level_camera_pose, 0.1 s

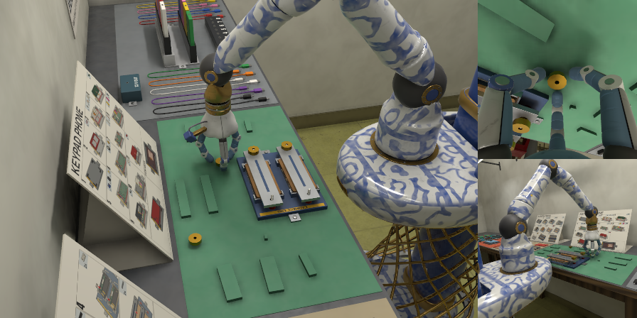R -52 749 957, 1 100 0, -22 0 97, 39, tips 0 -27 146, 24 13 147, -24 14 147. Base. Camera 768, -1 62 79, 100 1 0
R487687489501600500478500597039t500500500i500500500m500500500 B500500500

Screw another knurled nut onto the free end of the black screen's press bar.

R487688489501600500478500597038
